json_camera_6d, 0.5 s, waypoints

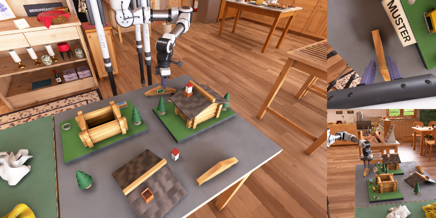R 1 -137 908, -1 74 67, 18 66 -73, 30. Base. Camera 1372, 0 -74 -67
{"arm": {"position": [0.001, -0.137, 0.908], "rotation": [0.983, -0.118, 0.140, 0.183, 0.660, -0.728], "gripper": 0.030}, "base": [0.000, 0.000, 0.000]}

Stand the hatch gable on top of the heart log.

{"arm": {"position": [0.001, -0.117, 0.927], "rotation": [0.983, -0.118, 0.140, 0.183, 0.659, -0.729], "gripper": 0.030}, "base": [0.000, 0.000, 0.000]}
